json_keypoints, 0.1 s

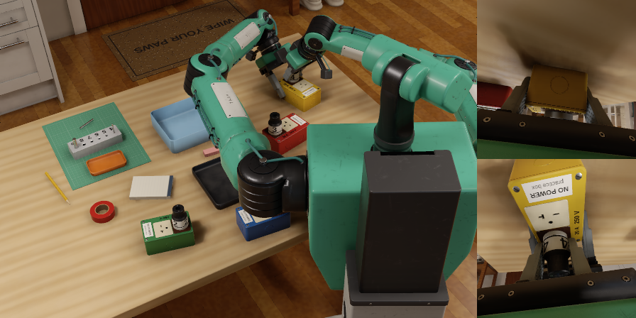R 690 178 72, 37 34 -87, -67 74 0, 34. L 684 182 23, -52 -46 -72, 67 -74 -1, 70. Base. Camera -949 214 1242, 74 6 -67, 4 -100 -5
{"right": {"points": [645.4, 137.9, 176.3, 707.8, 158.0, 72.1, 671.3, 198.5, 72.4]}, "left": {"points": [746.0, 237.2, 109.8, 713.7, 148.4, 23.2, 653.7, 215.2, 23.7]}, "base": [0.0, 0.0, 0.000]}

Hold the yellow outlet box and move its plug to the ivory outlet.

{"right": {"points": [644.8, 137.4, 180.3, 695.6, 170.1, 76.1, 681.9, 185.3, 76.2]}, "left": {"points": [745.3, 237.6, 102.6, 709.6, 152.7, 16.1, 656.5, 211.7, 16.5]}}
